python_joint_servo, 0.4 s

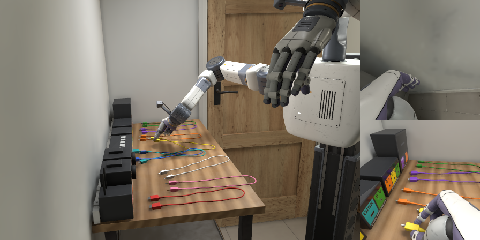R joints 71 103 -103 113 -148 81 -7, 316 -688 48, 45 -39 -80, -65 -76 0, 2, tips 15 33 124, 17 56 126, 6 44 65, -10 41 58, -21 40 52. L joints 112 35 -72 85 77 -98 47, 602 170 433, 0 0 -100, -100 0 0, 96, tips 15 12 123, 21 -106 124, 4 -106 125, -13 -107 122, -28 -104 102. Torso joints 695. Base. Camera 1104 463 551, -61 -74 -29, -77 64 -2
right.servo_j([1.242, 1.796, -1.796, 1.966, -2.582, 1.411, -0.120])
right.gripper.move(0.002)
right.move_thumb(0.015, 0.033, 0.124)
right.move_index(0.017, 0.056, 0.126)
right.move_middle(0.006, 0.044, 0.065)
right.move_ring(-0.010, 0.041, 0.058)
right.move_little(-0.021, 0.040, 0.052)
left.servo_j([1.947, 0.611, -1.252, 1.484, 1.336, -1.709, 0.822])
left.gripper.move(0.096)
left.move_thumb(0.015, 0.012, 0.123)
left.move_index(0.021, -0.106, 0.124)
left.move_middle(0.004, -0.106, 0.125)
left.move_ring(-0.013, -0.107, 0.122)
left.move_little(-0.028, -0.104, 0.102)
torso.move(0.695)
base.move(0.000, 0.000, 0.000)

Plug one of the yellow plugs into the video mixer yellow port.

right.servo_j([1.228, 1.709, -1.741, 1.871, -2.610, 1.292, -0.257])
right.gripper.move(0.000)
right.move_thumb(0.016, 0.041, 0.122)
right.move_index(0.017, 0.046, 0.123)
right.move_middle(0.006, 0.045, 0.063)
right.move_ring(-0.011, 0.042, 0.056)
right.move_little(-0.021, 0.041, 0.051)
left.servo_j([1.947, 0.613, -1.251, 1.487, 1.337, -1.710, 0.823])
